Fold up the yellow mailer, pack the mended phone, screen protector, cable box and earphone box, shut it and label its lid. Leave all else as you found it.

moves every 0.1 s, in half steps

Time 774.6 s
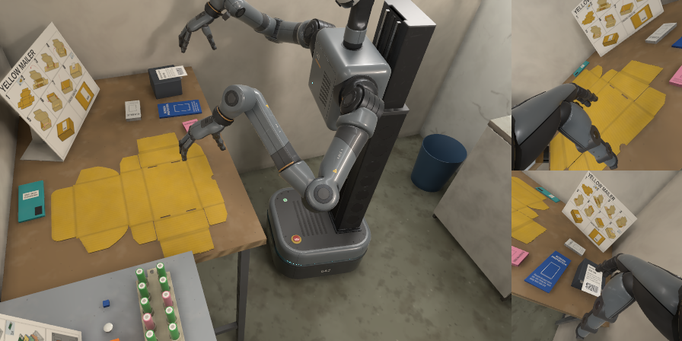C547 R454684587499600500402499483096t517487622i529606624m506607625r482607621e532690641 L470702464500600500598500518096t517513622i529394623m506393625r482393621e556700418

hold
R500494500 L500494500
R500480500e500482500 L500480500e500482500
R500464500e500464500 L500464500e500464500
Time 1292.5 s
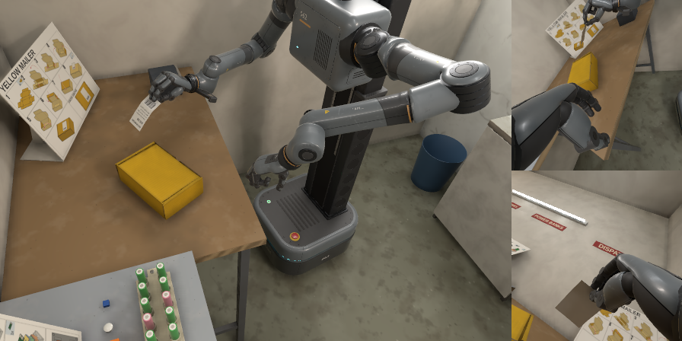C547 R428685500431534436475406477000t517541622i524553623m506551623r486543557e516693613 L520699427506600498594493466044t517484623i526423624m506423624r487460566e619609421

R492502404501490498500
R492504404500490500500
R494504405500488500500
R504508406
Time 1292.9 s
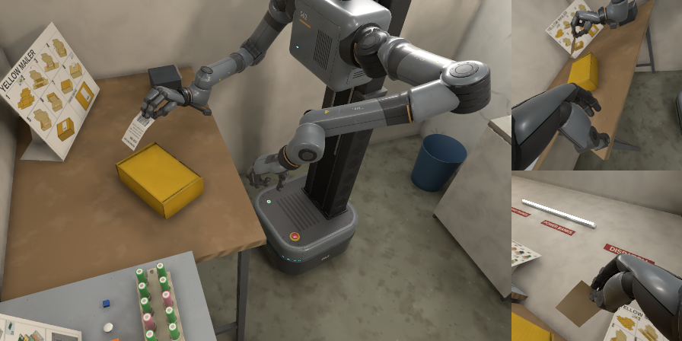C547 R427685479436534431477406475000t517541622i524553623m506551623r486543557e506694598 L520699427506600498594493466044t517484623i526423624m506423624r487460566e619609421

R518514409501496498500e494510424
R538524418e515516431
R559530431500500500500e526516448
R551524456
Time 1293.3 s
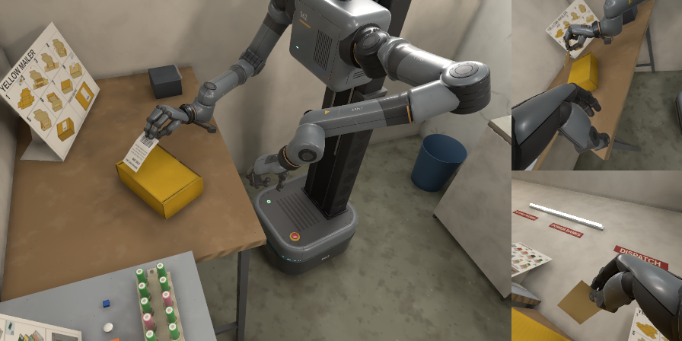C547 R433689462438534430477406474000t517541622i524553623m506551623r486543557e507697583 L520699427506600498594493466044t517484623i526423624m506423624r487460566e619610421

R525510483
hold
hold
hold
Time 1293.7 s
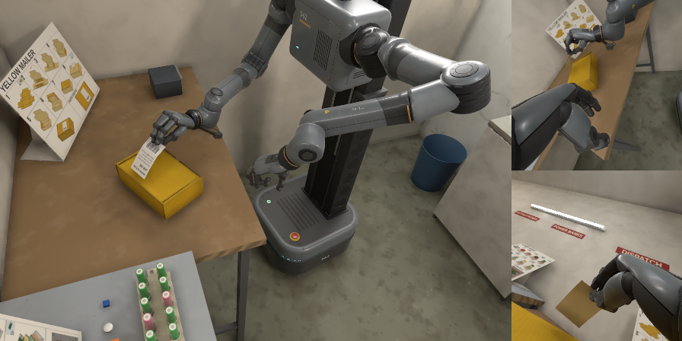C547 R438691459437534430477406475000t517541622i524553623m506551623r486543557e509697582 L520699427506600498594493466044t517484623i526423624m506423624r487460566e619610421

hold
R498512506506492506500
R497522509511486512500
R497526509507490511500
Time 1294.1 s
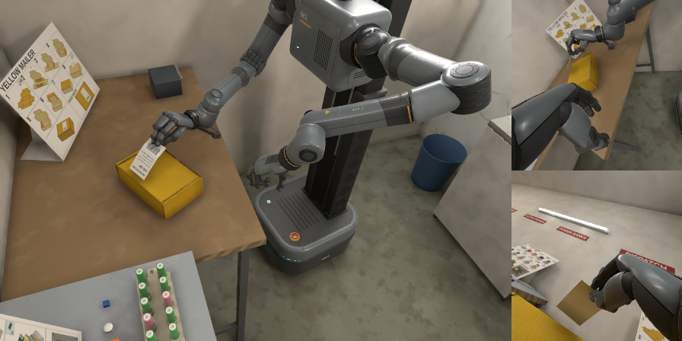C547 R437694459440534428483406470000t517541622i524553623m506551623r486543557e507696584 L520699427506600498594493466044t517484623i526423624m506423624r487460566e619610421

R500524506504494506500
R504520506
R508516507503500499500
R508516509503500497500
